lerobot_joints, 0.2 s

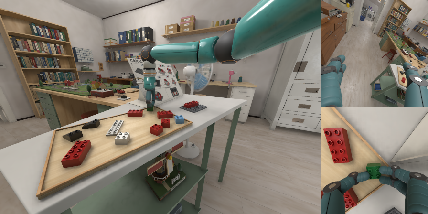R joints 72 68 -46 78 80 -90 70, 563 -390 27, 1 0 -100, 68 -73 0, 19, tips 0 -19 130, 12 17 130, -12 17 130. L joints 1 62 131 143 -54 115 -34, 155 416 380, 93 1 -37, 15 -92 37, 126, tips 0 75 145, 12 -74 147, -12 -74 147. Torso joints 425. Base. Head -45 19. Camera 168 -66 201, 67 -67 -33, -71 -71 0
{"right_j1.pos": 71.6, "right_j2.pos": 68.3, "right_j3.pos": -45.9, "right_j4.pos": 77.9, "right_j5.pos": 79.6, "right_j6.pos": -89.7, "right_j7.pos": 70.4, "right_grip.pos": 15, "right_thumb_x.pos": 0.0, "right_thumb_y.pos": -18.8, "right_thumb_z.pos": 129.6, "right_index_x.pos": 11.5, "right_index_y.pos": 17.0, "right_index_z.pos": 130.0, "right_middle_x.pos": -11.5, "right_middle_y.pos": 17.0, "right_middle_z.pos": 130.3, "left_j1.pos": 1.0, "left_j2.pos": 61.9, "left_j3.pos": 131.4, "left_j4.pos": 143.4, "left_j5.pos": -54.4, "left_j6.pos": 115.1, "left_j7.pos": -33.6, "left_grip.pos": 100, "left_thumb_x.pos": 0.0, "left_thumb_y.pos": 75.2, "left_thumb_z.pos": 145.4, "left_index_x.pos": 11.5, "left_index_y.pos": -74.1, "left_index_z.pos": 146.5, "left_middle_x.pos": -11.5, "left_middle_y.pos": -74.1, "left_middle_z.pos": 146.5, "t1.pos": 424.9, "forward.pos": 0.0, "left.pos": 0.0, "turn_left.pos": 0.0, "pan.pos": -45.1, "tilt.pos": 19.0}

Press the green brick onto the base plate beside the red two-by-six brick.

{"right_j1.pos": 71.6, "right_j2.pos": 68.3, "right_j3.pos": -45.9, "right_j4.pos": 78.0, "right_j5.pos": 79.6, "right_j6.pos": -89.7, "right_j7.pos": 70.4, "right_grip.pos": 3, "right_thumb_x.pos": 0.0, "right_thumb_y.pos": -9.6, "right_thumb_z.pos": 123.8, "right_index_x.pos": 11.5, "right_index_y.pos": 8.4, "right_index_z.pos": 126.2, "right_middle_x.pos": -11.5, "right_middle_y.pos": 8.3, "right_middle_z.pos": 126.5, "left_j1.pos": 1.0, "left_j2.pos": 61.9, "left_j3.pos": 131.4, "left_j4.pos": 143.4, "left_j5.pos": -54.4, "left_j6.pos": 115.1, "left_j7.pos": -33.6, "left_grip.pos": 100, "left_thumb_x.pos": 0.0, "left_thumb_y.pos": 75.2, "left_thumb_z.pos": 145.4, "left_index_x.pos": 11.5, "left_index_y.pos": -74.1, "left_index_z.pos": 146.5, "left_middle_x.pos": -11.5, "left_middle_y.pos": -74.1, "left_middle_z.pos": 146.5, "t1.pos": 424.9, "forward.pos": 0.0, "left.pos": -0.2, "turn_left.pos": 0.0, "pan.pos": -45.0, "tilt.pos": 18.9}
